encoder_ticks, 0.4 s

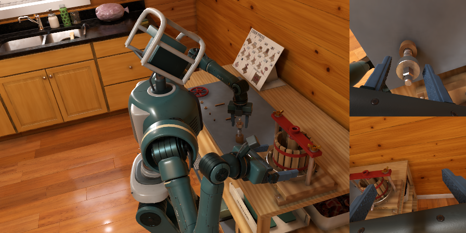R joints 15 44 50 142 -93 95 7, 353 -330 439, 87 39 -31, 41 -91 0, 110. L joints 81 70 -97 123 -102 78 124, 358 290 117, 0 0 -100, 94 -34 0, 54. Torso joints 419. Base. Camera 131 -982 1047, -6 83 -55, 99 0 -10
2217,2549,2618,3662,986,3131,2128,110,2964,2850,940,3446,892,2940,3456,54,419,0,0,2048

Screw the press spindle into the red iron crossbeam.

2217,2549,2618,3662,986,3130,2128,110,2961,2849,939,3444,888,2935,3456,14,419,0,0,2048
